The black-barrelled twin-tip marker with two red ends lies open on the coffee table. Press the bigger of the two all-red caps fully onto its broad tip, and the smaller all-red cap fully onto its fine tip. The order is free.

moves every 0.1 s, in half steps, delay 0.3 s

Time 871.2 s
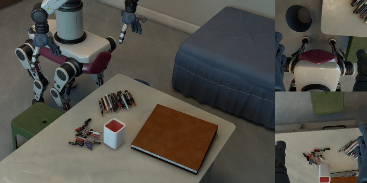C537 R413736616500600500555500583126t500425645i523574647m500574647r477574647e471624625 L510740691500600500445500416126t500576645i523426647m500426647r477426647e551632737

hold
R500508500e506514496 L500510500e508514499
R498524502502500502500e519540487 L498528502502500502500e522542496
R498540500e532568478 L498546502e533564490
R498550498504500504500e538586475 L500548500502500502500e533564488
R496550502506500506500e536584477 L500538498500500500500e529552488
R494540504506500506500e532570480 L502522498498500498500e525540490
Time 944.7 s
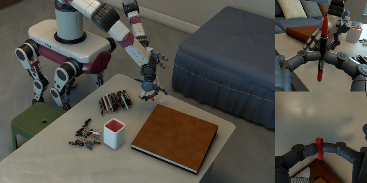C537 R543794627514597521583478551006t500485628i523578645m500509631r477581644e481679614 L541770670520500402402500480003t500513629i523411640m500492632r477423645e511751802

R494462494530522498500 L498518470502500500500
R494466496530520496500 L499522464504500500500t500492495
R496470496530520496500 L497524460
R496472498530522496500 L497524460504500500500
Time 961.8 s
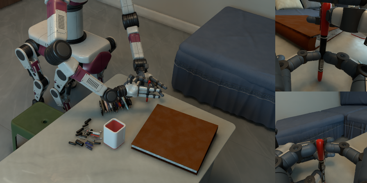C537 R540774631588498548548507412017t500481629i523590639m500515630r477589640e430721607 L539790632519508402402500481003t500513629i523411640m500492632r477423645e511753759

Ri500504497
R498500498i500503497r500504496
R490500493i500504497
R477500488i500505495
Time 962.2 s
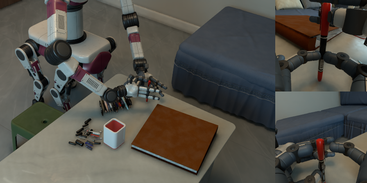C537 R540774631588498548548507412026t500477629i523595635m500521630r477599632e430721607 L539790632519508402402500481003t500513629i523411640m500492632r477423645e511753759

R456492477i500505496
R436482465
R421472456
R421468458
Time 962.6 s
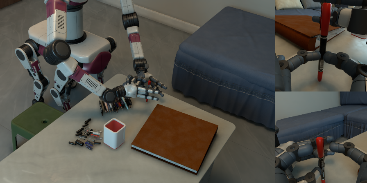C537 R537774629588498548548507412026t500477629i523599632m500521630r477599632e429721606 L539790632519508402402500481003t500513629i523411640m500492632r477423645e511753759

R448478474
R481492491 Le482504499
hold
Le472506496
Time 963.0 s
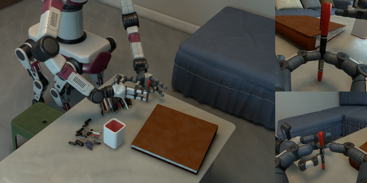C537 R523769621588499547547507412026t500477629i523603629m500521630r477599632e416713601 L539790632519508402402500481003t500513629i523411640m500492632r477423645e511753759

hold
Le472504494
Le471502492
Le471502492
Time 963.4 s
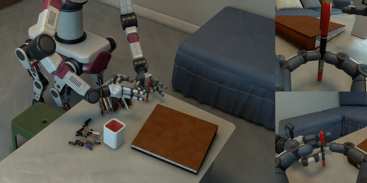C537 R520768620588498548548507412026t500477629i523603629m500521630r477599632e414712601 L539790632519508402402500481003t500513629i523411640m500492632r477423645e508754759

R490498495 L500498500504500500500
R473490486 L500496502512500501500
R471486484 L498490502520500499500
R484492493 L496486504528502498500
